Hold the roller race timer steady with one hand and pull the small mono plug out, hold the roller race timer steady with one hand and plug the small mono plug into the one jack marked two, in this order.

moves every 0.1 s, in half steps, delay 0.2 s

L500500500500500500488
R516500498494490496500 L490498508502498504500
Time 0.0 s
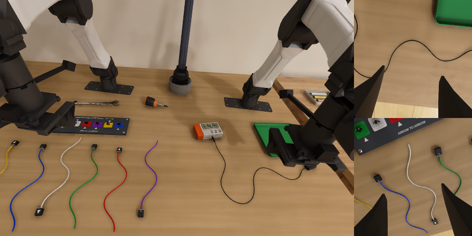C542 R430593339501600502600499492075 L577594326499600501600501491075

R540498494486474488500 L474492522506494512476
R572498497478454480500 L460490536510490520500
R608492505474438474500 L448490548512488526487
R632484509468426472500 L440490553514488528500
R642484511466420470500 L434490551510488530488
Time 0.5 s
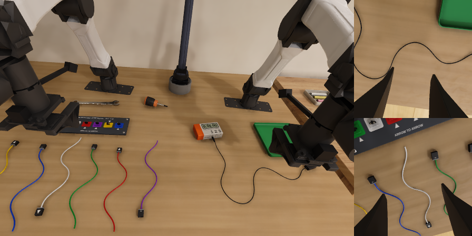C542 R437594340506600499600494505075 L574595328494600505600506494038

R640490513468420470500 L430490545508488530500
R638496517470420470500 L430492545508486530488
R636500519470420470500 L432494541508486530500
R636500521470420468500 L432496541508486530500
R638498521468420468500 L432500541508486532500
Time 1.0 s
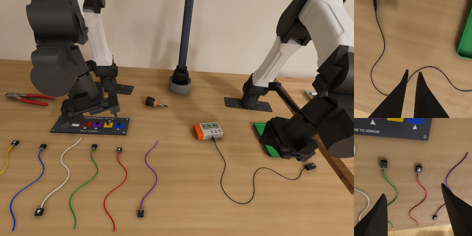C542 R461593344523597492585484550075 L565596337480597512598520501014

R642494519468420468500 L432502541508486532500
R644504519470418468500 L434504539508488532500
R642520521474418468500 L434506535508488530500
R640528523476418470500 L436510533506488530500
R638530527476418470500 L440516533506488528500
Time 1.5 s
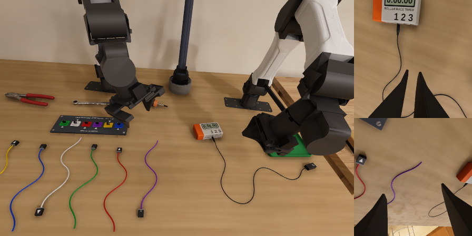C542 R486595350541591494550483585075 L556598345465592519594534510014

R640526523474420470500 L446518533506490526500
R642524519474420468500 L454520528506492522500
R636526519474426470500 L460518524504494518500
R624530521478432474500 L468512518502494514500
R606528517482444478500 L474506512500496512500
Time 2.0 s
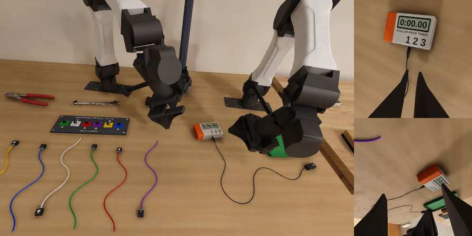C542 R509599355555583505505491599075 L549603352454586524589543517014

R588524513486454482500
R566514505490468484500
L488492500
hold
R524496494
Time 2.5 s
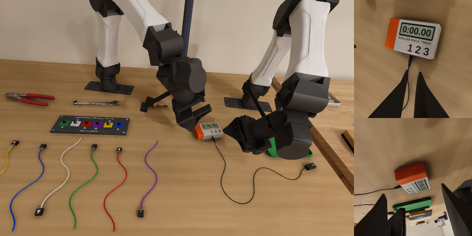C542 R521604359559580514480497598075 L547605353451584524587545519014

hold
R524502496496492490500 L492498498498502502500
R530508498494490486500 L494510490496504498500
R538522500492488482500 L492520490498504496500
R540542506492486480500 L490528498502504496500
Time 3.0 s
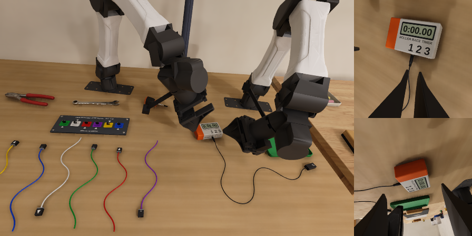C542 R523603359561578514478500598075 L547606353451584524587545519014

R538560514496486482500 L488534502
R536566518498486486500 L488534504
R534564514 L486530508504502498500
R530558514500492492500 L484528512506500500500
R524550512500496496500 L484524512
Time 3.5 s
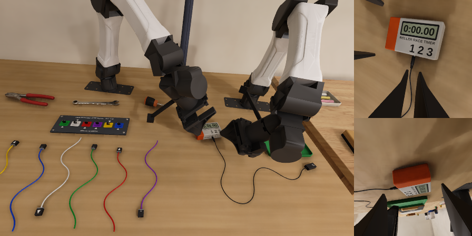C542 R527611360565574515474504596075 L544608353452584525587545517014

R516544506500498500500 L486520512506500502500
R512536504 L490516510
R506530502 L492512508
hold
hold
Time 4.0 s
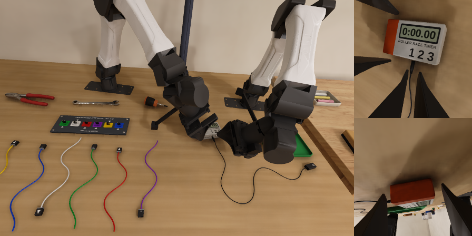C542 R530616360566573515472505596075 L543611354452584526588545517014

R500518504500502502493
R500504502498500500500 L490512506
R500492502496500498491 L488516506
R500488502 L486520506
R502488502496500498490 L484522506
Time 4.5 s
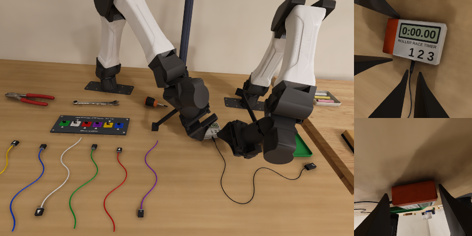C542 R530617360567573515472506596060 L543611354452584526588545517014

R502488504 L486522508
L488520508
hold
R502488502496500498493
R502488502496500498504
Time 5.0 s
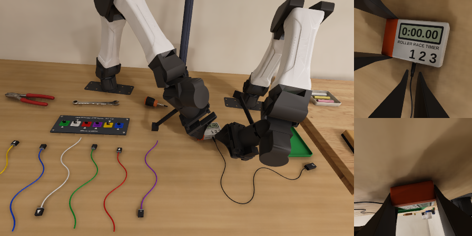C542 R530616360567573515472506596055 L542613354452584526588545517014

R502488502496500498490 L492508508
hold
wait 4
R482514510502502508500 L490512506
R464542516508502518500 L488518506504498502500
R444564525512504530500 L486524508504496502500
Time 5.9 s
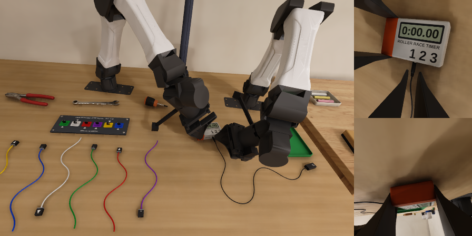C542 R530616360567573515472506596054 L542613354452584525588545517014

R422586535518506540500 L484528512
R402606549522506550500 L484528514
R387620561527508560500 L484526514506498502500
R383622565527508562500 L486522512
R385622563 L488520512
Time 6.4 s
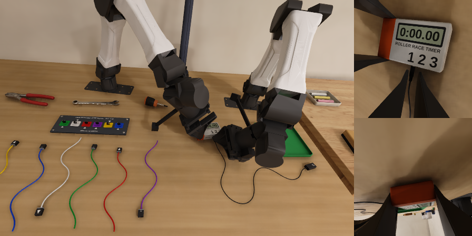C542 R529617360566574515473505596054 L541616355452584525588545518014

R385620561527508560500
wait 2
L492502504504500502500
L492496500502500502486
L490494498
hold
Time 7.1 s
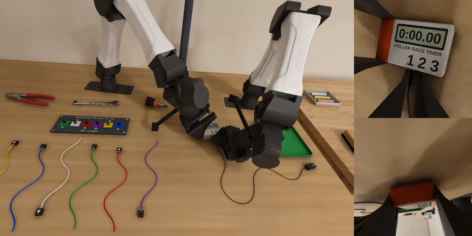C542 R529617360565574515473505596054 L540618355452584525588545518013

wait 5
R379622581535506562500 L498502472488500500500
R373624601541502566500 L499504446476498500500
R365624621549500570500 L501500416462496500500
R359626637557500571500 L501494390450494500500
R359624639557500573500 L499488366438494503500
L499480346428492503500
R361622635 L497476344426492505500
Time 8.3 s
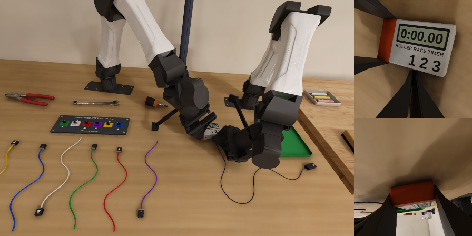C542 R529618361565574516472504596054 L540618354451584523587545518005

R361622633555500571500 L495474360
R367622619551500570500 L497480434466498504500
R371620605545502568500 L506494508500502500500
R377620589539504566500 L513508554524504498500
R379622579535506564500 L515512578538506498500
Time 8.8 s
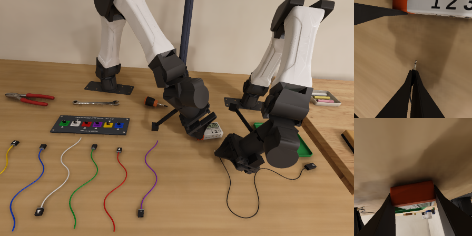C542 R529617361565574516472504596054 L539616337449586499586551508006

R383622567531506562500 L517514584542506498500
R389620557527508560500 L519514580540506500500
R389620557525508560500 L519512566536506500500
R389620557 L519510554530504500500
L516506540524502502500
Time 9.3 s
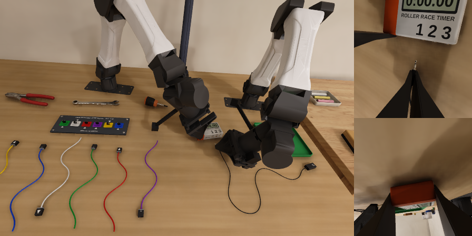C542 R529617361565574515472505596054 L542617347451586515587547513005

L512504530520502502500
L506502516514500504500
L502500506508500504500
hold
L498498498
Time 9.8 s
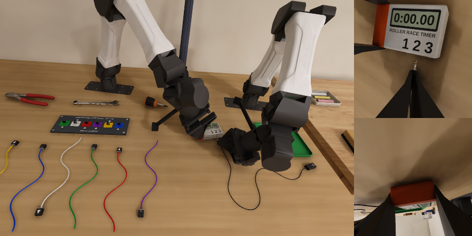C542 R529617361565574515472505596054 L544617351452585523588545516005

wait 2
L498500502506498502500
L500502506510496500500
L500502508512494498500
L500502510
hold
L500502504510496500500
L500502504
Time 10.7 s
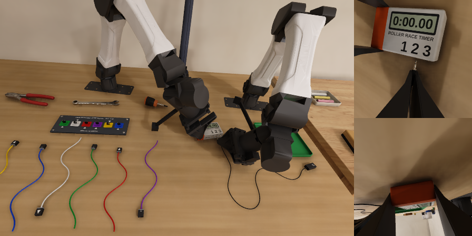C542 R529617361565574515472505596054 L544617352452584524588544518005

hold
hold
hold
R391620555 L496498498502500504500
R390620553525508558500 L494494500502502506500
R392618543521510558500 L494494508506502506500
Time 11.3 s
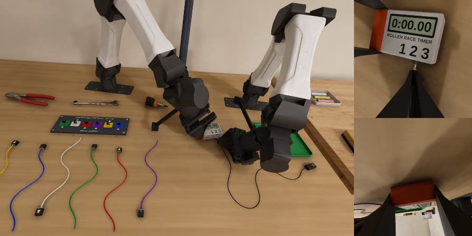C542 R529617360565574515472505596054 L544617353453584526588544519005

R396616533517512556500 L494492518508502504500
R402614519511514554500 L496488538512502500500
R406610501504516550500 L497484562518502496500
R414602475494520546500 L499478588528502494500
R418594449484524542500 L501468614540504494500
R423586423476528540500 L499458632554504493500
R429578399466532536500 L497448648568504495500
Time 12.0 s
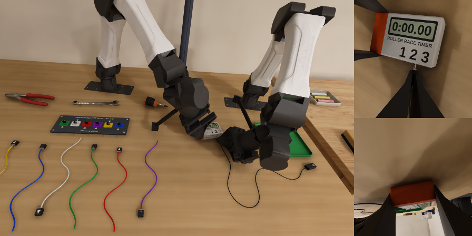C542 R529617359566574514473506596054 L543617355452584525588544519005

R433568379460536532500 L498438662580504495500
R437560363454540530500 L500432670586504495500
R439558361452542530500 L500430668
R439558361
L500428664584502495500
hold
R437560367454540530500 L499430660582502495500
R431572397464534534500 L501440648576502495500
R425584429476528538500 L503452634570502495500
R420592453484524542500 L503460616560502495500
R416598473492522546500 L503468598550502498500
R414600491500518546500 L503478580540502498500
R414600509506514546500 L503484562530502498500
R418596525512510546500 L502490540518502500500
R422592541516508544500 L500496520508502500500
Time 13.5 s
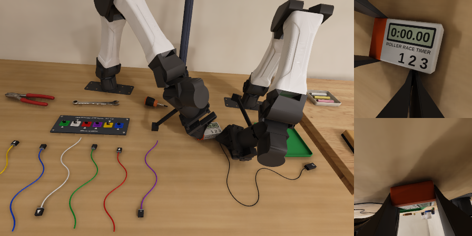C542 R529617361566574516472505596054 L543617356452584524588544519005

R425588555522504542500 L500500500498500500500
R427584567528500540500 L500504482490500500500
R427584567 L500504478488500502500
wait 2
R446562539518502528500 L500502492494500500500
R468538516508504518500 L502500500500500500510
R486518506502502508500 L502500502
R498502500500500500521
R500498500500500500500
hold
R500500500500500500500
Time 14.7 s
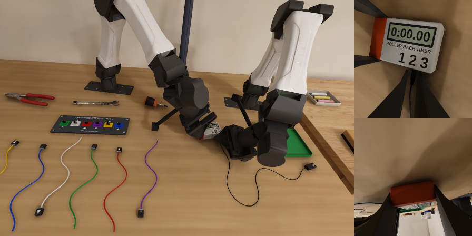C542 R530617360566573515472506596065 L543617356452584524588544519015

R500496500 L502496500
R496474502500498500500 L508484498
R490446504502496498500 L516470494498502498500
R480418504500494498500 L522454494
R474390500 L526440492496504496500
R462372492494494492500 L534424490
R452376486494496490500 L544412490490504496515
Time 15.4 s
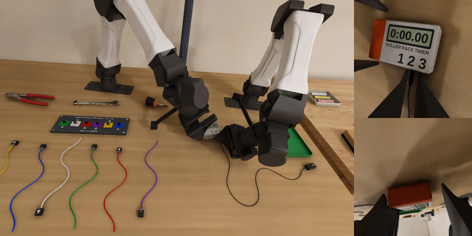C542 R528615361565574517472503596075 L544616356453584526588543520015

R442396487 L554408493488504496500
R438418491498498496500 L562408497484504496540
R446438495500498498500 L564418503484504496540
R458450496500498498500 L562428507484502494523
R474460498500498496500 L554444509486502494500
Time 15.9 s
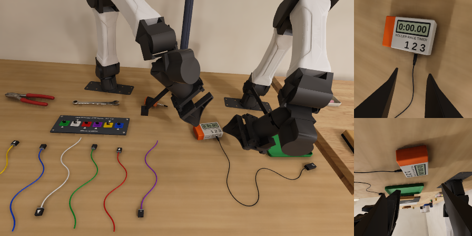C542 R520596357568572513472509596075 L551602353453586519588545517063

L542458510
L528470508492502496500
L518480504
hold
hold
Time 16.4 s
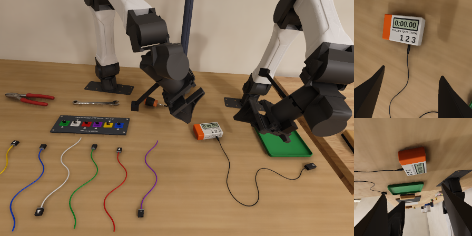C542 R515594357567573514472507596075 L559594354454588515589544515075

hold
hold
hold
hold
hold
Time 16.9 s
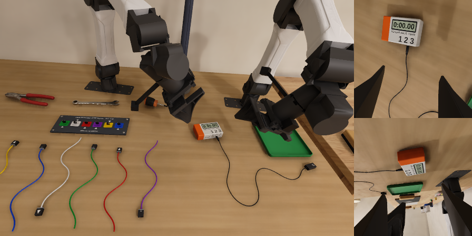C542 R515594357567573514472507596075 L559594355454588515589544514075

hold
hold
hold
hold
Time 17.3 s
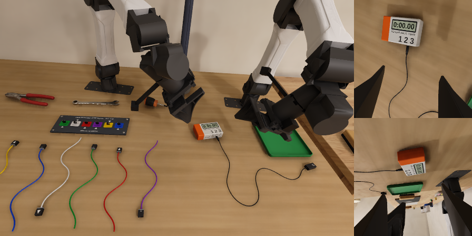C542 R515594357567573514472507596075 L559594355454588515589544514075

hold
hold
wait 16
R502474500496498494500
done
